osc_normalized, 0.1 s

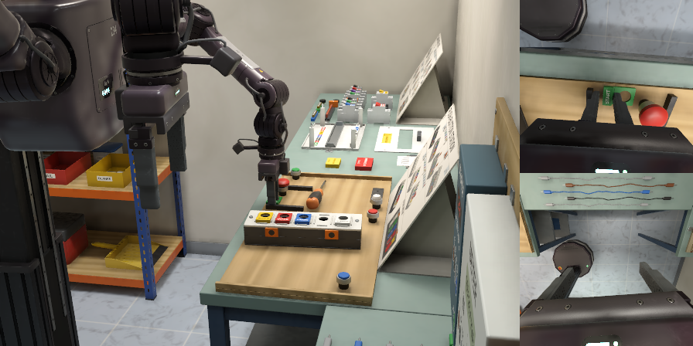R 380 -482 428, 0 0 -100, 0 -100 0, 110. L 386 400 25, 1 0 -100, 10 99 0, 23. Base. Camera 612 -1199 711, -15 92 -35, 99 14 -4

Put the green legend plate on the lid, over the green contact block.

[0.000, 0.000, 0.000, 0.000, 0.000, 0.000, -1.00, 0.000, 0.000, 0.000, 0.000, 0.000, 0.000, 1.00, 0.000, 0.000, 0.000]
